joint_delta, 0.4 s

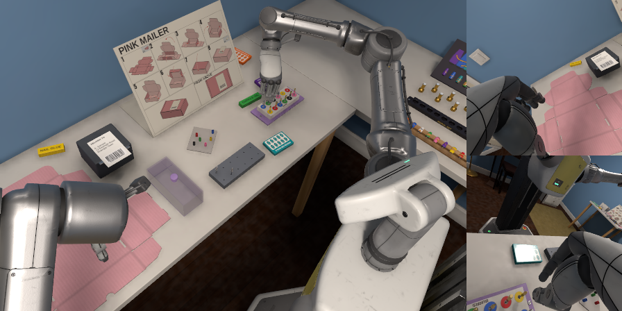R joints 80 85 -77 84 141 -100 -103, 523 -467 101, -4 4 -100, -53 84 5, 4, tips 16 36 134, 17 65 136, 7 47 78, -11 44 71. L joints 98 88 -55 109 -86 91 -134, 509 281 334, 0 0 -100, -100 0 0, 104, tips 9 10 133, 25 -112 135, 6 -113 135, -11 -113 131. Torso joints 518. Camera 143 417 977, 30 -54 -78, -82 -56 7

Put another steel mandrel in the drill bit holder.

R508512515672522661663499t500500500i500500500m500500501r500500500 L499500500501500499500500
